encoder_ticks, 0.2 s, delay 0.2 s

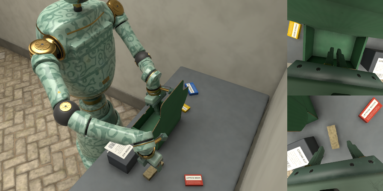R joints 78 35 -85 55 117 -85 -38, 598 -284 879, 3 21 -98, 99 -17 -1, 74. L joints 49 -7 -47 81 69 -134 95, 500 -34 912, 21 -2 -98, -9 -100 0, 11. Torso joints 353. Base. Camera 855 -723 1744, -39 62 -68, 86 51 -3
2940,2446,1077,2673,3378,1083,1613,74,2608,1969,1515,2968,2832,523,3129,11,353,0,0,2048

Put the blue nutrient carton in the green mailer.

2940,2446,1077,2673,3378,1083,1614,74,2550,2158,1583,3126,2925,531,2920,34,353,0,0,2048
